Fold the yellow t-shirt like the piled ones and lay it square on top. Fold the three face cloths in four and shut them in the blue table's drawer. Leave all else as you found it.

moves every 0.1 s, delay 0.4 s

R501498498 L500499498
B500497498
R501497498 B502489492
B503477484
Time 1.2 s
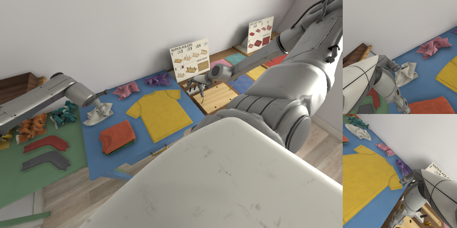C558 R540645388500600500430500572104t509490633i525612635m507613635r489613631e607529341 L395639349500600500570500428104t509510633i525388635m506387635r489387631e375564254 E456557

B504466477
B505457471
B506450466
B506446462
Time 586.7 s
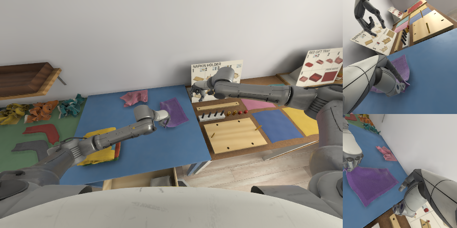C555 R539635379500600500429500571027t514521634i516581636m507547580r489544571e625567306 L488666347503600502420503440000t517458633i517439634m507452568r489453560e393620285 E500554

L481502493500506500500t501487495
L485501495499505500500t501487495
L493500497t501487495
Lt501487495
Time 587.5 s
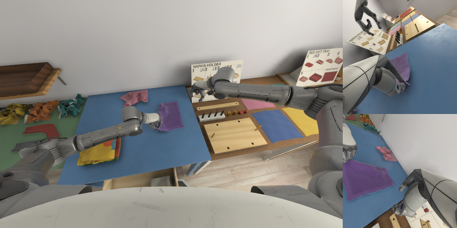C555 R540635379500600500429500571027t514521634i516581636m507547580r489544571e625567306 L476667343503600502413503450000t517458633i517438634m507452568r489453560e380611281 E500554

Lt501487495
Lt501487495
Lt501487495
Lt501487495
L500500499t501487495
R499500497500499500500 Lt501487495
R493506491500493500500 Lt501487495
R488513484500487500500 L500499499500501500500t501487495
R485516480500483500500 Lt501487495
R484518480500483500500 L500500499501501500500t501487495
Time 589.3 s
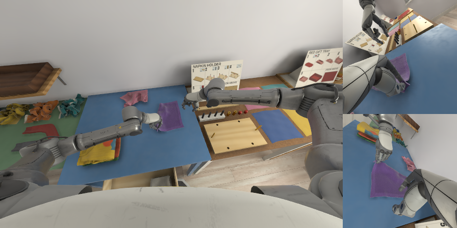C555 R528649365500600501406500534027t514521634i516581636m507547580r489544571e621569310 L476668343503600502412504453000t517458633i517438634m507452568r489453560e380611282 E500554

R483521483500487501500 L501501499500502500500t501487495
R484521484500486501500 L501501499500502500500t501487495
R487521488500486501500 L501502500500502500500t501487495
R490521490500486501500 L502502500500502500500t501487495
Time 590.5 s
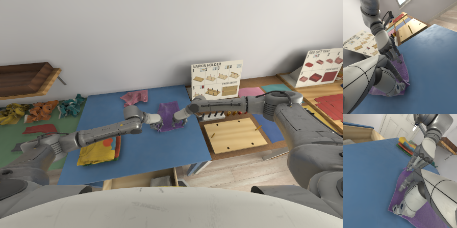C555 R512676351496600499402496482027t514521634i516581636m507547580r489544571e603583317 L478670343503600502408504461000t517458633i517438634m507452568r489453560e380609285 E500554

Lt501487495
R500501499 Lt501487495
Lt501487495
R500501499 Lt501487495
R500502499 Lt501487495
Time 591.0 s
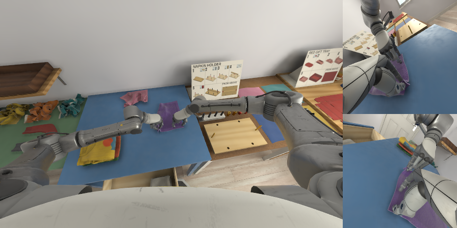C555 R512676351496600500402496483027t514521634i516581636m507547580r489544571e603583318 L478670343503600502408504461000t517458633i517438634m507452568r489453560e380609285 E500554

Lt501487495
Lt501487495
Rt500499501i500499500 Lt501487495
Rt500501500i500498500 Lt501487495
R500501499t500507499i500492499m500500499r500500499 Lt501487495
R499501499t501515497i501485497m500500496r500500497 Lt501487495
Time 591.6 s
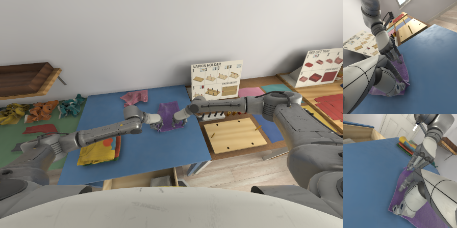C555 R512676351497600500402497483027t514521634i516581636m507547580r489544571e602584318 L478670343503600502408504461000t517458633i517438634m507452568r489453560e380609285 E500554

Rt502518496i502483496 Lt501487495
R499500498t501515497i502486497m500500497r500500497 Lt501487495
Rt500509498i501491498m500500497r500500497 Lt501487495
R500500499t499502501i500498501m500500497r500500497 Lt501487495
R500501499t499498501i499502501m500500497r500500497 Lt501487495
Rt499497502i499503502m500500497r500501497 Lt501487495
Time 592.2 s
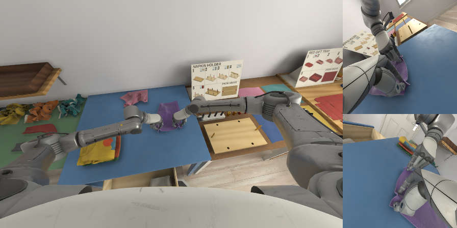C555 R512677351497600500402497482009t516532632i517568633m507547577r489544569e602584318 L478670343503600502408504461000t517458633i517438634m507452568r489453560e380609285 E500554

Rm500500497 Lt501487495
R500501499t499496502i499503501m500501499 Lt501487495
R501502499m500500501r500500501 Lt501487495
R501502499t499495501i499503501m500500502r500500502 Lt501487495
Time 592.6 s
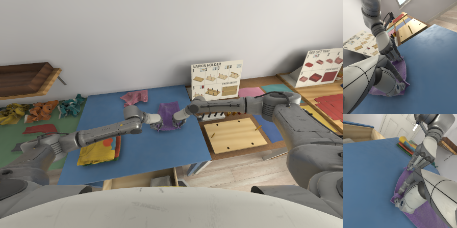C555 R511677351496600500402496483000t517539631i518562633m507547573r489544565e602584318 L478670343503600502408504461000t517458633i517438634m507452568r489453560e380609285 E500554

R500502499i499504501m500500505r500499505 Lt501487495
Rt498492502i499507502m500500505r500499506 Lt501487495
R500501499t499494502i499505501r500499506 Lt501487495
R500501499t498493502i499505501m500500502 Lt501487495
R499502499t499495502m500500504 Lt501487495
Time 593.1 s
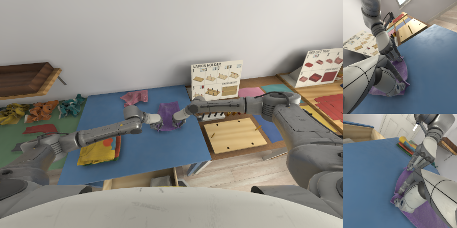C555 R511677351496600500402496483002t517538632i517564634m507547572r489545564e602584318 L478670343503600502408504461000t517458633i517438634m507452568r489453560e380609285 E500554

Rt499496501i499501500m500500502 Lt501487495
R500502499t500501500i501497500m500500502 Lt501487495
R500502499t500507498i501491498m500500498r500500498 Lt501487495
R499502498t501514496i502486496m500500496r500500497 Lt501487495
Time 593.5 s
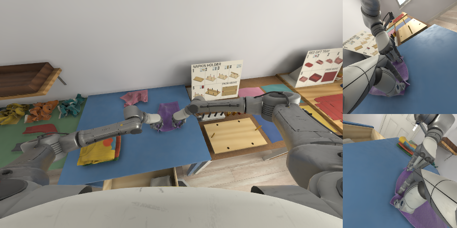C555 R511677351496600500402496483007t516535633i516569635m507547577r489543571e602584318 L478670343503600502408504461000t517458633i517438634m507452568r489453560e380609286 E500554

Rt501515495i502485495r500500497 Lt501487495
R499501498t501511497m500500497r500500497 Lt501487495
R499501498t500510497m500500497r500500497 Lt501487495
R499501498t500510497m500500497r500500497 Lt501487495
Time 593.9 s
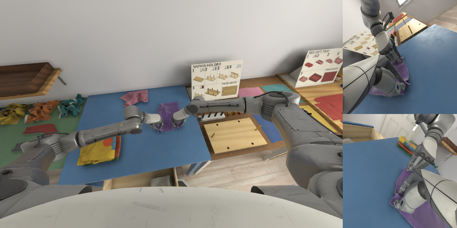C555 R510676351496600500402497483006t516535633i517567635m507547579r489543571e601584318 L478670343503600502408504461000t517458633i517438634m507452568r489453560e380609286 E500554

R499501498t500511497m500500497r500500497 Lt501487495
R498501498t501511497i502490497m500500497r500501497 Lt501487495
Rt501511497m500500497r500501497 Lt501487495
Rt501511496i502489496m500500497r500501497 Lt501487495
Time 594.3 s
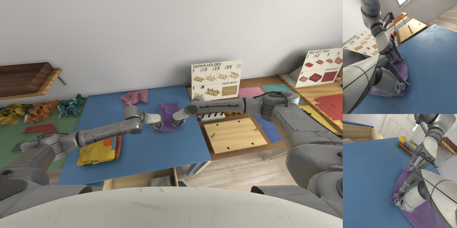C555 R510677351496600500402496483000t517541632i518561633m507547574r490543567e601585318 L478670343503600502408504461000t517458633i517438634m507452568r489453560e380609285 E500554

R499502498t501512496i502488496m500501498r500501498 Lt501487495
Rt501512496m500501498 Lt501487495
R499501498t501512496r499502499 Lt501487495
Rt501512496 Lt501487495
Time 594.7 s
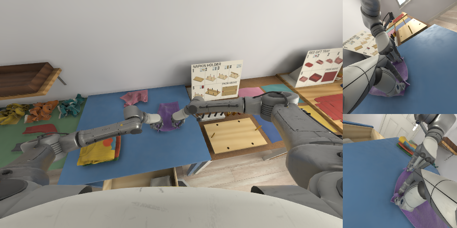C555 R509677351496600500402496483000t517541633i518561634m507547571r489544563e601585318 L478670343503600502408504461000t517458633i517438634m507452568r489453560e380609285 E500554

Rt501513496 Lt501487495
Rt501513496 Lt501487495
Rt501513496 Lt501487495
Rt501513495i502487495 Lt501487495
Rt501513495 Lt501487495
Rt501513495 Lt501487495
Rt501513495 Lt501487495
R501495499500501500500t501513495 L499497501500504500500t501487495
R502485499499502500500t501513495 L497492505500509500500t501487495
R502477499500502500500t501513495 L496487507500512500500t501487495
R503474499500502500500t501513495 L497484505500513500500t501487495e495469525
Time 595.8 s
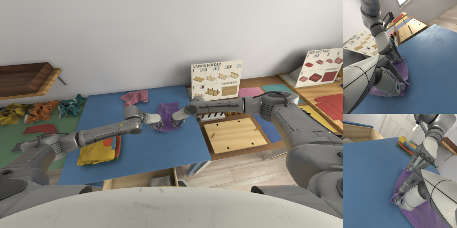C555 R509677351496600500402496483000t517541633i518561634m507548568r489547560e601585318 L478670343503600502408504461000t517458633i517438634m507452568r489453560e380609285 E500554

R502474497500502500500t501513495 L498482503500513500500t501487495
R502474498500502500500t501513495 L498481501499512500500t501487495
R501475497499502500500t501513495 L498480500499509500500t501487495
R501475497499503500500t501513495 L498479499500505500500t501487495
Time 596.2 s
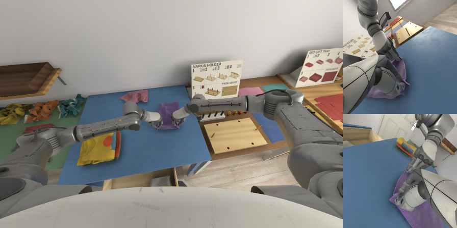C555 R510671351497600499401497485000t517542633i518561634m507548568r489547560e603581318 L477668345503600501404504471000t517458633i517438634m507452568r489453560e379603290 E500554

R500474497t501513495e505483502 L497477498500503500500t501487495
R500474497500502500500t501513495 L498476498499502500500t501487495
R500475496500502500500t501513495 L498475498500502500500t501487495
R501476495500502500500t501513495 L498475498500502500500t501487495
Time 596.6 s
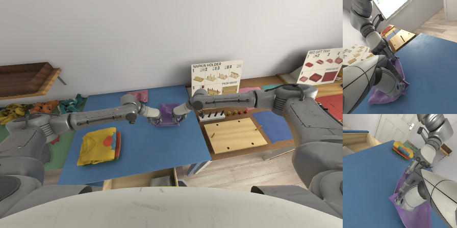C555 R511661350497600499401497488000t517542633i518561634m507548568r489547560e607575318 L476660346504600501401504487000t517458633i517438634m507452568r489453560e377591298 E500554

R501475495500502500500t501513495 L498474497499502500500t501487495
R501475494t501513495 L498474497500502501500t501487495
R501476494500502500500t501513495 L499474497500502501500t501487495
R501476493t501513495 L499475497500502500500t501487495
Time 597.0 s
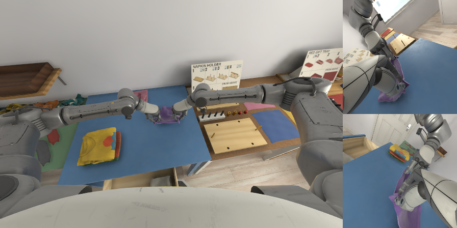C555 R511650349497600499400497491000t517541633i518561634m507548568r489547560e611569318 L475650346504600501400504491000t517458633i517438634m507452568r489453560e375585299 E500554

R502476492500501500500t501513495 L499475496500502500500t501487496
R502476490500501500500t501513495 L499476494t501487496
R502477489500502500500t501513495e506484498 L500477491499501500500t501487496
R502478487t501513495 L501478489499502500500t501488495
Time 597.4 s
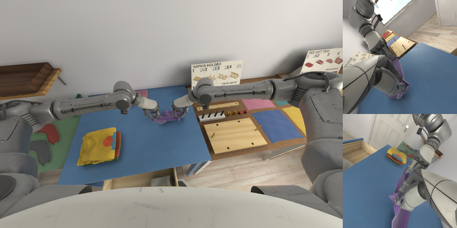C555 R511640347496600499400496494000t517542633i518561634m507548568r489547560e614563317 L474640345503600501400503494000t517458633i517438634m507452568r489453560e372579301 E500554

R503479485499501499500t501513495 L501478487t501488495i503515495
R503480483499501499500t501513495 L501479485500501500500t501488495
R504481482500502500500t501513495 L502481483500501500500t501487495
R504482481t501513495 L502481483500501500500t501488495i502516494
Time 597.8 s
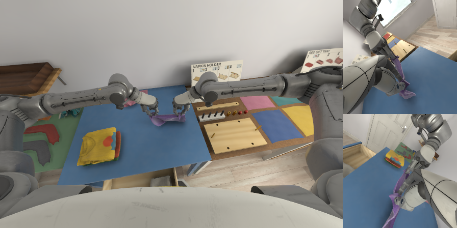C555 R511630344496600500400496496000t517542633i518562634m507548568r489547560e617557316 L474630343504600500400504496000t517457633i517437635m507452568r489453560e370573301 E500554

R504482481500501500500t501513495 L503481483500502500500t501488495
R503482481t501513495 L503482483t501488495
R504483481499501500500t501513495 L502483482t501488495
R504483481t501513495 L502483482499501501500t501488495
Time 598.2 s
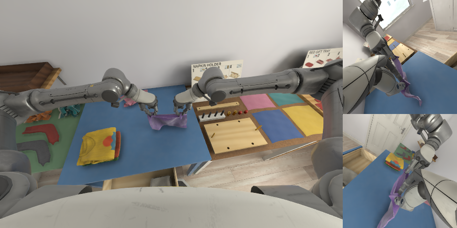C555 R512621337496600500400496498000t517542633i518562634m507548568r489547560e620552313 L474621337504600500400504498000t517457633i518436635m507452568r489453560e368568300 E500554

R503487485500501499500t501513495 L502487486t501488495
Rt501513495 L501494493t501488495
R501499497t501513495 L500499498500500500500t501488495
R501500499499500500500t501513495 Lt501488495
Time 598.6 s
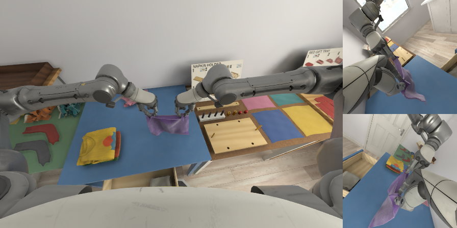C555 R513614330496600500400496500000t517542633i518562634m507548568r489547560e624548310 L475613330504600500400504500000t517457633i517436635m507452568r489453560e367564300 E500554

Rt501513495 Lt501488495
Rt501513495 Lt501488496
Rt501513495 Lt501488496
Rt501513495 Lt501488496
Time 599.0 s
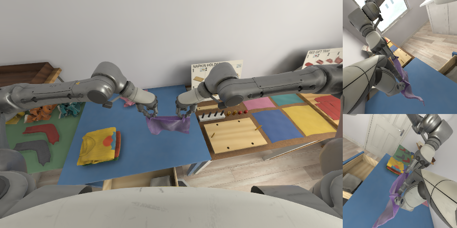C555 R514610327497600500400497501000t517542633i518562634m507548568r489547560e625546309 L476610327503600500400503501000t517457633i517437635m507452568r489453560e366562300 E500554

Rt501513495 Lt501488495
Rt501513495 Lt501488495
Rt501513495 Lt501488495
Rt501513495 Lt501488495
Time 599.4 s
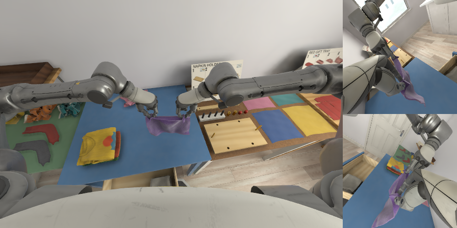C555 R514610326496600499400496501000t517542633i518562634m507548568r489547560e626546309 L476610327504600500400504501000t517457633i517436635m507452568r489453560e366562300 E500554

Rt501513495 Lt501488495
Rt501513495 Lt501488495
Rt501513495 Lt501488495
Rt501513495 Lt501488495
